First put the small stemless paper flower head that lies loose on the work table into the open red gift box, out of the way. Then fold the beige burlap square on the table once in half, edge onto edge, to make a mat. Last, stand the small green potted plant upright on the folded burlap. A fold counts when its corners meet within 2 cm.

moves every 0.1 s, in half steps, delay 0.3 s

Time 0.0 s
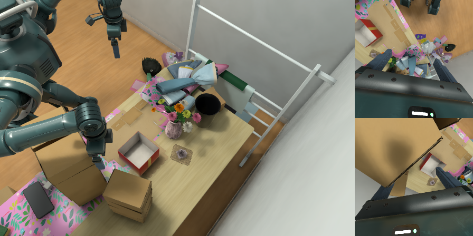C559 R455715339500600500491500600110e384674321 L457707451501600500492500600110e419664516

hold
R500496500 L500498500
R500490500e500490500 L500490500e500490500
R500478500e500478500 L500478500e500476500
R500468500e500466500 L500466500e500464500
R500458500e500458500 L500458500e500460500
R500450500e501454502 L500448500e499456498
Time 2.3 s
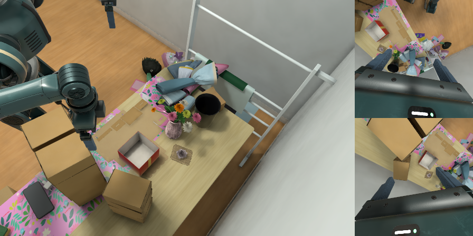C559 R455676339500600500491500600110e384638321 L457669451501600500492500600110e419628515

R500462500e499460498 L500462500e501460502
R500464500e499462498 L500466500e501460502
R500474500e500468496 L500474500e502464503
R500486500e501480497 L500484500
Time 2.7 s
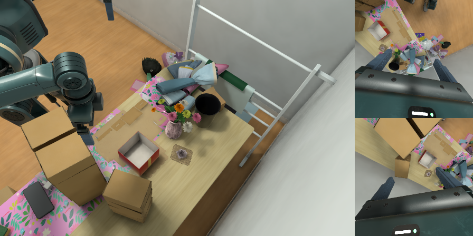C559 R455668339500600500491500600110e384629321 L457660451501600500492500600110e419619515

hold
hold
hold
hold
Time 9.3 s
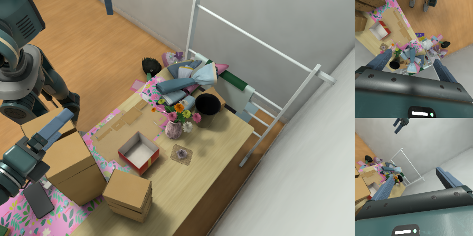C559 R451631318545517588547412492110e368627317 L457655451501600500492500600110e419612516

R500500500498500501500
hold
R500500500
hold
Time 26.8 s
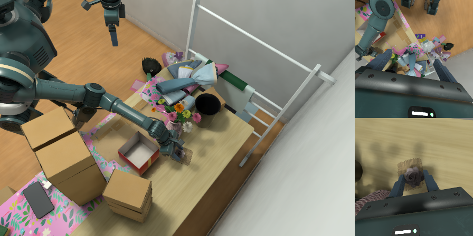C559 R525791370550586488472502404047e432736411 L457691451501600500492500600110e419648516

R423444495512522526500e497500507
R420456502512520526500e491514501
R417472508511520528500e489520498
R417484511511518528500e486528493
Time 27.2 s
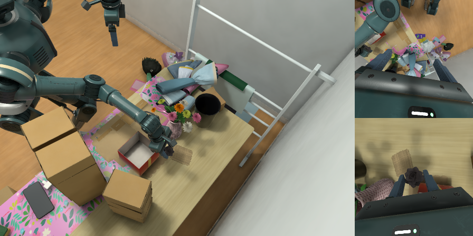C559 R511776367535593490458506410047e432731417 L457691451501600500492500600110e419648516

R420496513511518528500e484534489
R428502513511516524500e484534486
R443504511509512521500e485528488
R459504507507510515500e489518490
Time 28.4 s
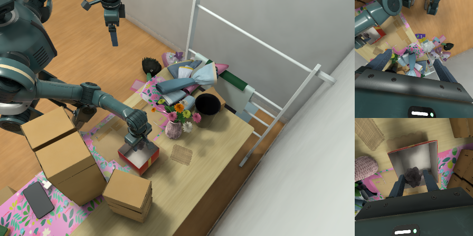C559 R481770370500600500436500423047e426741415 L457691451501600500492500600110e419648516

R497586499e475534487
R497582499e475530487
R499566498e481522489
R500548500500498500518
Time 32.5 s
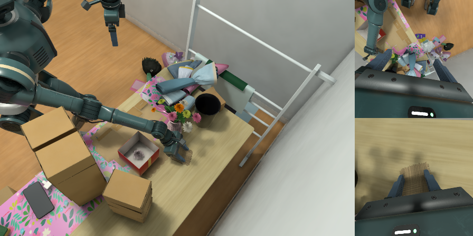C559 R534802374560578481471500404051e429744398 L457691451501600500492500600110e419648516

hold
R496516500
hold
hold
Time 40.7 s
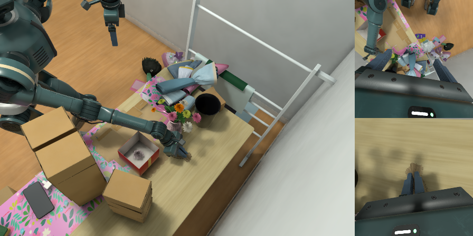C559 R534802374560578482471500404006e429745398 L456691451501600500492500600110e419648516

hold
R495512503e495504484
R493506500504502502500
R490492495509506503500
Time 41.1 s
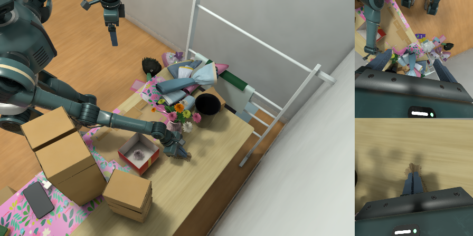C559 R534802373560578482471500404002e428747393 L456691451501600500492500600110e419648516

R489480490514512503500
R490472488520518501500
R488472489525522503500
R486474490525526503500
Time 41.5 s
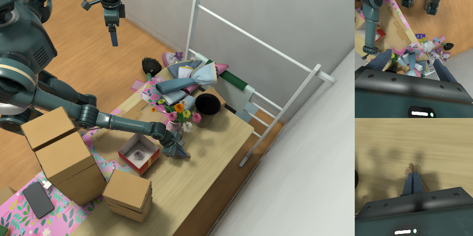C559 R533800373559579483468504405002e427748391 L457691451501600500492500600110e419648516

R486474493525528503500
R484476494524528504500
R484476494523528502500
R484478494520530501500
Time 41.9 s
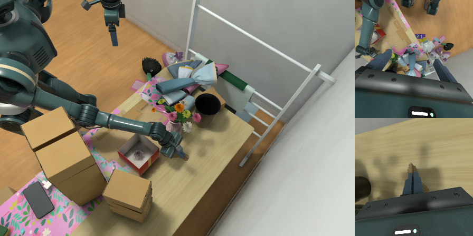C559 R530795371556582487455517413002e427748393 L457691451501600500492500600110e419648516

R482482495520532501500
R482482498517532501500
R483486499517532501500
R485488503516534499500e495502515
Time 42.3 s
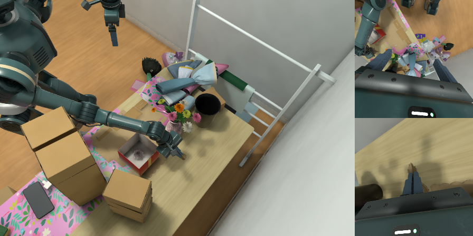C559 R527790369552585490435531431002e426748396 L457691451501600500492500600110e419648516

R487488501513534499500
R484492505513534499500
R487494506513534499500
R487496506512534497500
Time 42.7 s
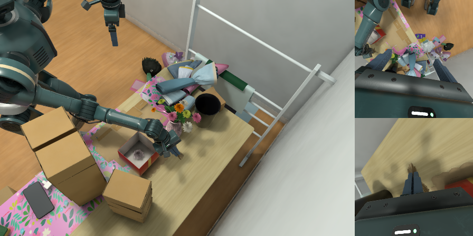C559 R523787369550586489422538450002e426748399 L457691451501600500492500600110e419648516

R488496508511536495500
R486498511511536495500
R486498511511534495500
R486500511512534492500
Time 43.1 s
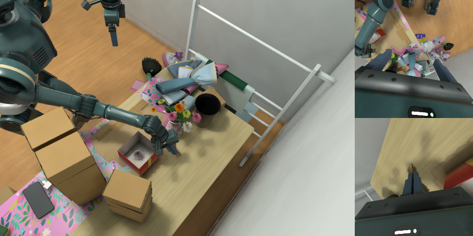C559 R520785370548586485413544478002e425748404 L457691451501600500492500600110e419648516

R487502513511534491500
R485506517509534492500e481508522
R483508518508534490500e475516516
R484508520506532487500e470522512
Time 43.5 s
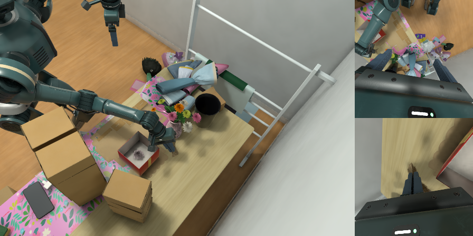C559 R517785373548586480413549505002e423747411 L457691451501600500492500600110e419648516

R486508519504526488500e470520510
R488506515502520492500e477516508
R492504510501512494500e486510504
R496502505
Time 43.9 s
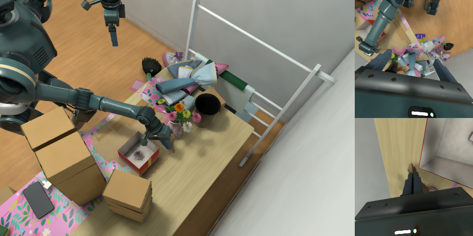C559 R514786377549583473421555527002e417750415 L457691451501600500492500600110e419648516

hold
hold
hold
Re499506487
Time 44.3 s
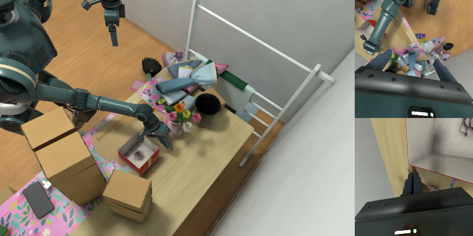C559 R512787378550581470425558533002e414753416 L457691451501600500492500600110e419648516

R502500499e495518467
Re494526449
Re494526442
Re494522439
Re498518437
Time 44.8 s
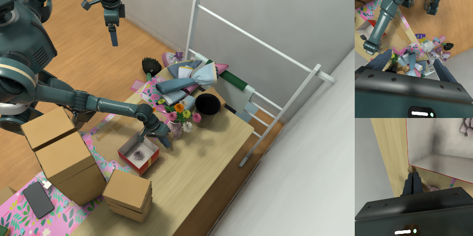C559 R512787378550581470425558533002e413754413 L457691451501600500492500600110e419648516

R500500500500502500500e500514438
Re500508438
hold
Re500500481
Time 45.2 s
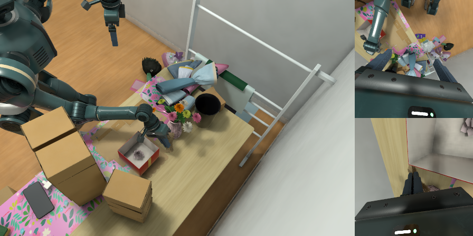C559 R512787378550581470425558533002e412759400 L457691451501600500492500600110e419648516

hold
hold
hold
R496502505500504496500
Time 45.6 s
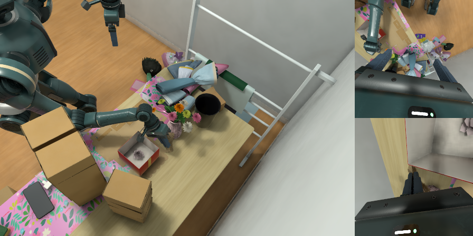C559 R512787379549581469425558534002e413760392 L457691451501600500492500600110e419648516

R490506511496508491500e481512526
R480514517490510485500e462520541
R473522520484512482500
R470524520476508485500
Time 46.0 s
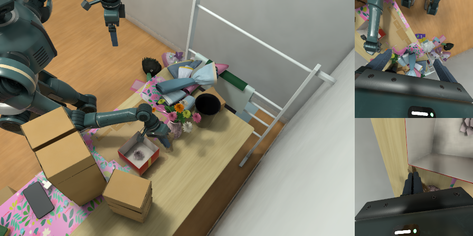C559 R512787379550581469426558534002e412760392 L457691451501600500492500600110e419648516

R472524516469504489500
R476520515466502496500
R482518516468502502500
R488512518468502506500e506498498
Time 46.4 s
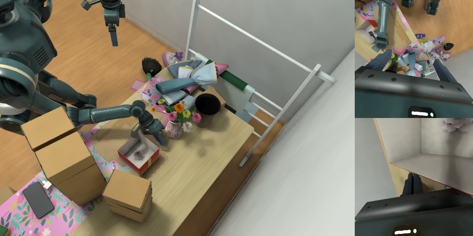C559 R507791383556571457436570532002e403765398 L457691451501600500492500600110e419648516

R488508515469502508500e511496495
R488510510475500506500
R484512508484500505500
R480516506492500503500
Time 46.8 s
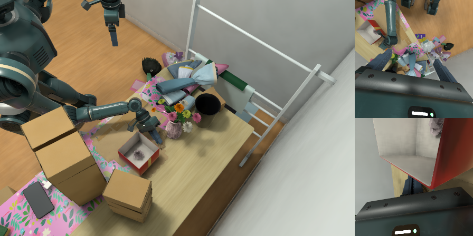C559 R503795386555558440436576515002e400766400 L457691451501600500492500600110e419648516

R481516503
R488512500
hold
hold
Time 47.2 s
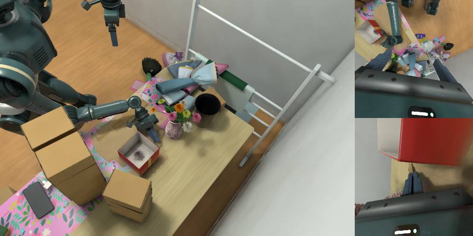C559 R500797388553552433434575506002e400766400 L457691451501600500492500600110e419648516

hold
R503498501
R503494501500500500510
R504490500500500500506
R506488498500500500514
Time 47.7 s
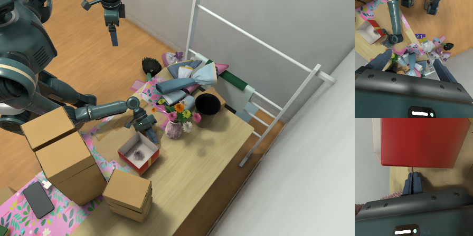C559 R498799388553552433434575505002e398767400 L457691451501600500492500600110e419648516

R507488500
R507488500500500500527
R506488501
R501488502500500500522
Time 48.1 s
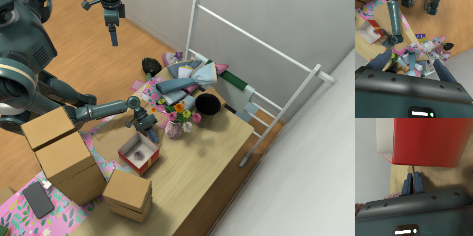C559 R499797388553552433434575505007e399766400 L457691451501600500492500600110e419648516

R491490508
R477490512500500500507e487506491
R465492520e483510480
R459492522498500501492e480512480
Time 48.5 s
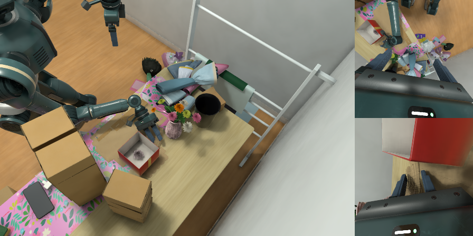C559 R500795388553552433434575505042e400766401 L457691451501600500492500600110e419648516

R455494529e476512489
R453492535498498504487e476508496
R466494529493492512500e484504501
R483496518488486522494e498500501
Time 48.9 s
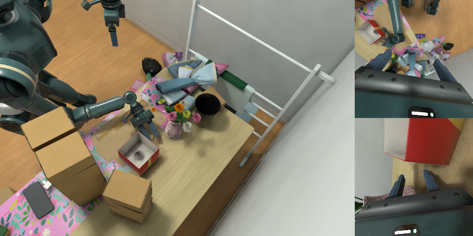C559 R494793392553552433433574505046e396768398 L457691451501600500492500600110e419648516

R497500509484484527500
R503500505482482528495
R507502503483482530500
R508502502485482529495
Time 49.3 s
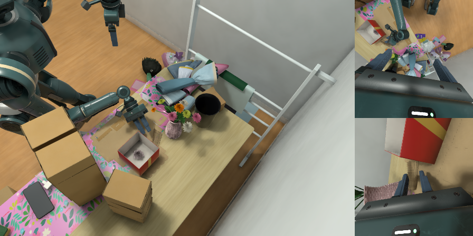C559 R487791398553553433429571500029e393769398 L457691451501600500492500600110e419648516

R507502500485482529500
R507502500484482527495
R508502502484482527500e521494491
R507502500485482529496
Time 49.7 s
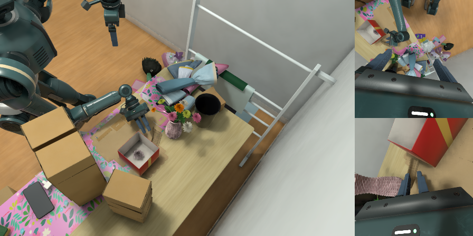C559 R488792399550556434416551480017e396768398 L457691451501600500492500600110e419648516

R507502500485482529500
R507500503484482527494
R507502503484484527500
R506502501487484525500
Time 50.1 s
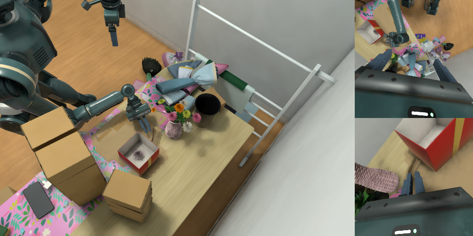C559 R489792399547558433412532465008e400767396 L457691451501600500492500600110e419648516

R504502502491488520500
R503500501491492513500
R503498501494496506500
R500500500499498503500
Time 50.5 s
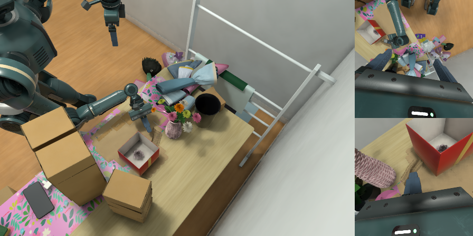C559 R490792399544559432413509452000e403765397 L457691451501600500492500600110e419648516

hold
hold
R496512486496504498500e500502488
R493526474495506496500e496504483
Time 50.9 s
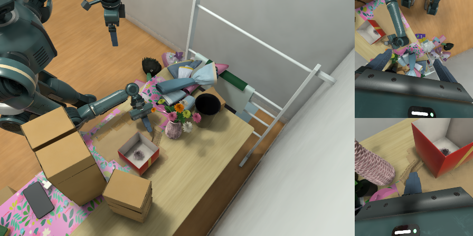C559 R491792400543560432415500447000e404765397 L457691451501600500492500600110e419648516

R492532465495506496500
R494528468495506496500
R502520473
R510512479
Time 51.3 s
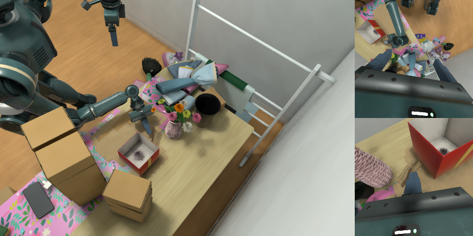C559 R490794398542558430414500448000e404765395 L457691451501600500492500600110e419648516

R519504485
R522500490
R522498493
R519500493
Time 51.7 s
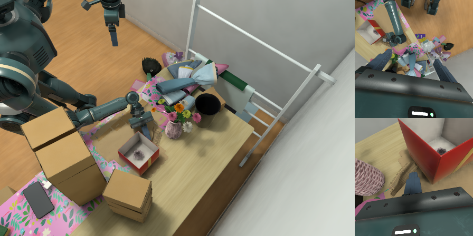C559 R490800391541556428413500451000e403766393 L457691451501600500492500600110e419648516

R514500496
hold
hold
hold
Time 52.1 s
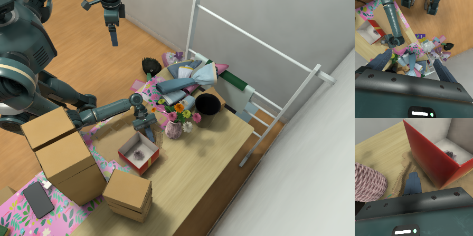C559 R495800389541556428413500451000e406764393 L457691451501600500492500600110e419648516

hold
R503500505
R507500510
R509500513
R509496513499500498500
R505488511495496496500
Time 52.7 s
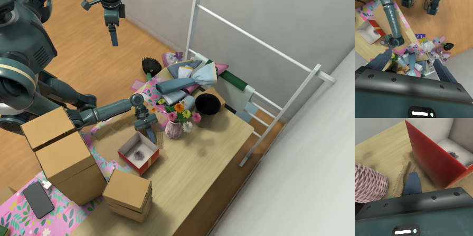C559 R496800389541556428413500451000e407763394 L457691451501600500492500600110e419648516

R499478506488492493500e493506485
R496468500484488489500
R497466499481488489500
R511480498482488490500
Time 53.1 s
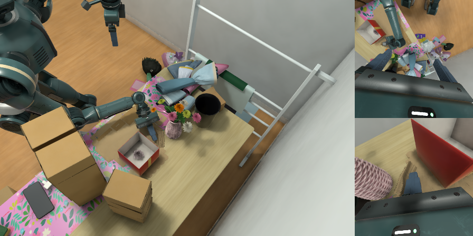C559 R497799392541555427413501451000e409762396 L457691451501600500492500600110e419648516

R524500496485490491500
R527516497491494494500
R520526501
R513530501
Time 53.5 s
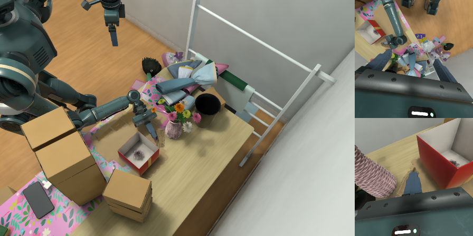C559 R497793392552541425418500443000e406764392 L457691451501600500492500600110e419648516

R509530499
R506524501
R501516502
R500510500
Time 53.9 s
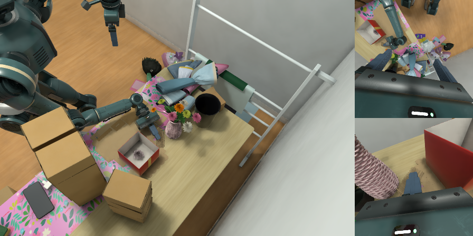C559 R502798392555537425420500441000e409762393 L457691451501600500492500600110e419648516

hold
hold
hold
R498506497
